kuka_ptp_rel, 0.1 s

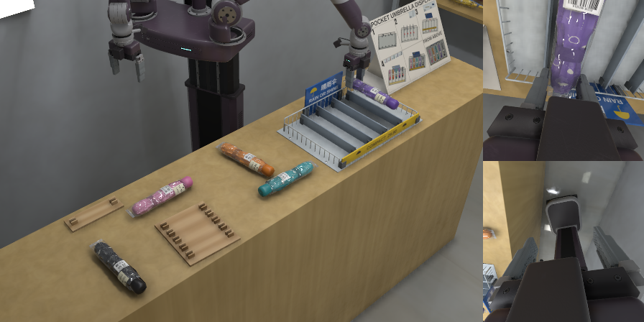R joints -27 14 20 115 0 31 27, 346 -39 1209, 0 0 -100, 0 -100 0, 94. L joints 119 48 27 69 0 37 -52, -171 600 1075, 0 0 -100, 93 -38 0, 47. Torso joints 956. Base. Camera 1730 1142 2277, -68 -37 -63, -47 88 -1

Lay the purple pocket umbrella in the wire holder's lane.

L: PTP_REL {A1 0.10, A2 1.82, A3 0.34, A4 -0.93, A5 0.05, A6 -1.24, A7 -0.15}
L: GRIP(36.7)
